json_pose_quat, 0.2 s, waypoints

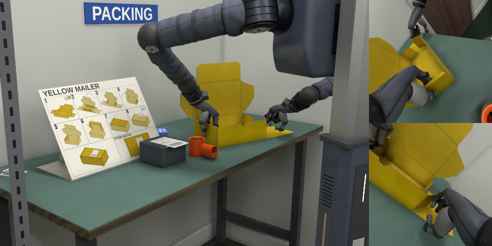R 425 -138 42, 28 5 -96, 94 17 28, 10, tips 17 29 106, 18 65 108, 6 43 75, -10 40 66, -21 39 60. L 459 155 48, 5 7 -100, -8 100 6, 3, tips 17 -36 123, 24 -54 122, 7 -54 121, -10 -43 54, -22 -42 51. Base. Camera -991 974 486, 87 -43 -23, -44 -90 0
{"right": {"position": [0.425, -0.138, 0.042], "rotation": [0.089, 0.634, 0.760, 0.110], "gripper": 0.010, "thumb": [0.017, 0.029, 0.106], "index": [0.018, 0.065, 0.108], "middle": [0.006, 0.043, 0.075], "ring": [-0.010, 0.040, 0.066], "little": [-0.021, 0.039, 0.060]}, "left": {"position": [0.459, 0.155, 0.048], "rotation": [0.026, -0.037, 0.998, 0.033], "gripper": 0.003, "thumb": [0.017, -0.036, 0.123], "index": [0.024, -0.054, 0.122], "middle": [0.007, -0.054, 0.121], "ring": [-0.010, -0.043, 0.054], "little": [-0.022, -0.042, 0.051]}, "base": [0.000, 0.000, 0.000]}

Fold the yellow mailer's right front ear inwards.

{"right": {"position": [0.425, -0.113, 0.047], "rotation": [0.049, 0.636, 0.767, 0.060], "index": [0.018, 0.065, 0.107], "ring": [-0.010, 0.040, 0.067]}, "left": {"position": [0.455, 0.159, 0.027], "rotation": [0.015, -0.037, 0.999, 0.034], "gripper": 0.000, "thumb": [0.021, -0.076, 0.100], "index": [0.021, -0.042, 0.117], "middle": [0.005, -0.042, 0.116], "ring": [-0.010, -0.043, 0.056]}}
